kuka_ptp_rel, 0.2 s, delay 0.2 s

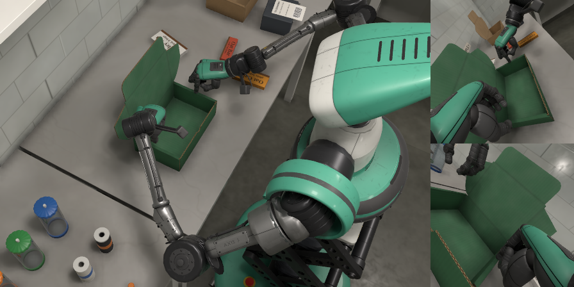R joints 65 68 -86 125 16 -37 65, 483 -138 89, 31 15 -94, 85 40 34, 0, tips 21 44 81, 17 48 125, 6 44 75, -10 40 66, -22 39 60. L joints 53 40 -41 103 79 -79 -28, 485 100 159, 1 0 -100, -30 95 0, 26, tips 15 -27 124, 21 -68 125, 4 -67 125, -12 -68 122, -28 -70 109. Torso joints 284. Base. Camera 70 706 1321, 19 -48 -85, -89 -46 6

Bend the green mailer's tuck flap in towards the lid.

L: PTP_REL {A1 2.03, A2 -0.63, A3 -0.39, A4 2.39, A5 -4.41, A6 -0.93, A7 10.86}
L: GRIP(25.5)
